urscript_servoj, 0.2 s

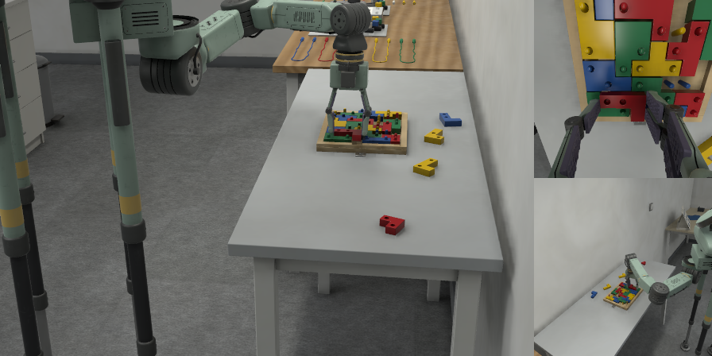R joints -58 97 80 122 76 92 -132, 622 -42 51, -3 -7 -100, 92 -39 0, 64. Torso joints 570. Base. Camera 44 -1704 662, 21 90 -39, 97 -23 -2
servoj([-1.0100, 1.6885, 1.3923, 2.1217, 1.3217, 1.6122, -2.3029])
rq_move(119)
set_torso([0.570])
set_base([0.000, 0.000, 0.0000])

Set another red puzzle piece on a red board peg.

servoj([-1.0114, 1.6863, 1.3915, 2.1208, 1.3200, 1.6115, -2.3008])
rq_move(87)
